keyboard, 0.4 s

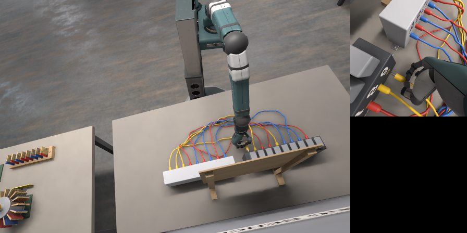R 197 1145 342, 62 76 -18, -78 62 -9, 0, tips 19 35 107, 22 51 108, 7 45 63. Base. Camera 2004, -17 89 43, 98 18 0

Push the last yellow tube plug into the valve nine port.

> d1 f1 s3 i3 q1 j1
